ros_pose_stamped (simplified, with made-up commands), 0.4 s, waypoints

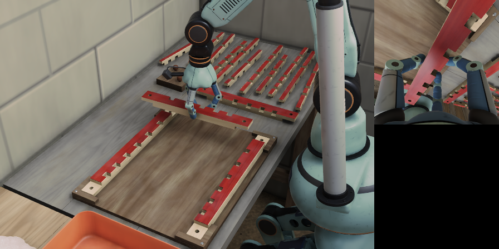R 319 92 92, 0 0 -100, 2 -100 0, 42, tips 0 -34 147, 21 15 144, -22 15 145. Base. Camera -245 1161 889, 40 -71 -58, -87 -49 0
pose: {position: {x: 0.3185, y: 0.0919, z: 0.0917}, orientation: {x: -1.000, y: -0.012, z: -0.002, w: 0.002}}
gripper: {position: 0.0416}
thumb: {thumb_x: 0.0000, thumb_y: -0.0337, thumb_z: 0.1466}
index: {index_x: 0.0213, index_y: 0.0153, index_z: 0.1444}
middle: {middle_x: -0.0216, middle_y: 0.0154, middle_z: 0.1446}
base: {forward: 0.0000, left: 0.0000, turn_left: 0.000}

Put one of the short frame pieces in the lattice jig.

pose: {position: {x: 0.2982, y: 0.2433, z: 0.0916}, orientation: {x: -1.000, y: -0.008, z: -0.002, w: 0.013}}
gripper: {position: 0.0269}
thumb: {thumb_x: 0.0000, thumb_y: -0.0210, thumb_z: 0.1423}
index: {index_x: 0.0152, index_y: 0.0073, index_z: 0.1414}
middle: {middle_x: -0.0147, middle_y: 0.0070, middle_z: 0.1409}
base: {forward: -0.0002, left: -0.0001, turn_left: 0.000}
